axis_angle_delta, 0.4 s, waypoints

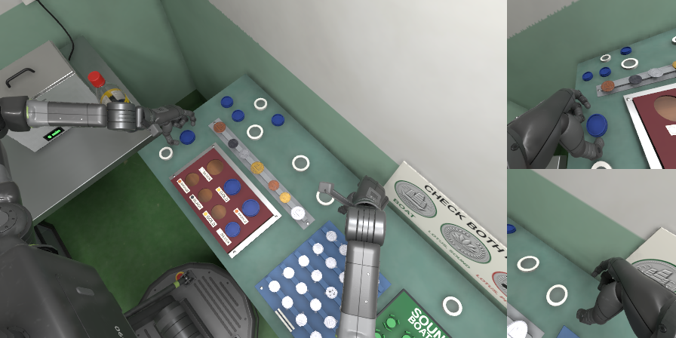R 645 -112 82, -4 24 -97, 99 16 0, 48, tips 15 4 124, 15 90 124, 6 43 74, -10 40 66, -21 39 59. L 440 377 26, 6 -24 -97, -97 -25 0, 42, tips 15 -8 118, 15 -86 119, 6 -44 74, -10 -40 66, -21 -39 59. Base. Camera 337 -203 911, 19 35 -92, 76 -64 -9

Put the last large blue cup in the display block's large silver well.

right position: 0.0 0.0 0.0; thumb: 0.0 0.0 0.0; index: 0.0 0.0 0.0; middle: 0.0 0.0 -0.1; ring: 0.0 0.0 0.0; little: 0.0 0.0 0.0
left position: 0.0 -0.1 -0.1; gripper: 4.2; thumb: 0.0 0.0 0.0; index: 0.0 0.0 0.0; middle: 0.0 0.0 0.0; ring: 0.0 0.0 0.0; little: -0.1 -0.1 0.0
